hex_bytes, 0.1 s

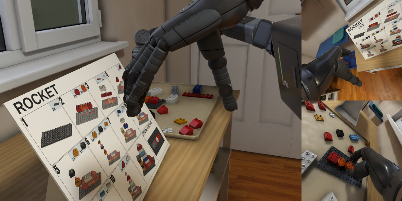R -62 364 1156, 0 100 0, -39 0 -92, 23, tips 15 26 124, 24 64 126, 6 65 125, -10 42 56, -22 42 51. L 37 127 364, 0 100 0, 100 0 -10, 96, tips 15 12 123, 21 -106 124, 4 -106 125, -13 -107 122, -28 -104 102. Base. Camera 406, -1 32 95, 100 3 0

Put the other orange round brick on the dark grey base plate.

8208048297FA81E7FFEAA800800800800800800800800800800800800800800800800800800800800800000800800800800800800800800800800800800800800800800800800
